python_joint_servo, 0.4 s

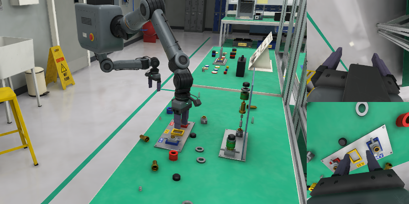R joints 23 121 -108 85 -10 33 -28, -37 -780 876, 0 -1 -100, -97 -23 0, 49. L joints 12 -6 -24 82 -6 -95 31, 461 41 704, 0 0 -100, 0 -100 0, 94. Torso joints 393. Base. Camera -854 -1607 1468, 57 72 -39, 78 -62 0
right.servo_j([0.409, 2.105, -1.881, 1.478, -0.167, 0.572, -0.485])
right.gripper.move(0.049)
left.servo_j([0.203, -0.102, -0.418, 1.432, -0.111, -1.660, 0.540])
left.gripper.move(0.094)
torso.move(0.393)
base.move(0.000, 0.000, 0.000)

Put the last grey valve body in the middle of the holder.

right.servo_j([0.410, 2.106, -1.683, 1.546, -0.365, 0.511, -0.184])
left.servo_j([0.203, -0.102, -0.417, 1.433, -0.112, -1.660, 0.539])
